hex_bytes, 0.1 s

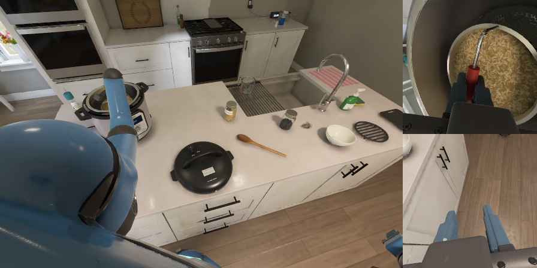R 582 571 88, 64 65 42, 54 0 -84, 40. L -475 556 757, -43 81 41, 57 59 -57, 15. Base. Head 32 48. Camera 1715, 0 75 67, 100 0 0

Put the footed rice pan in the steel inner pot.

80080080080080080091D800800800800800800FFF800800800800800
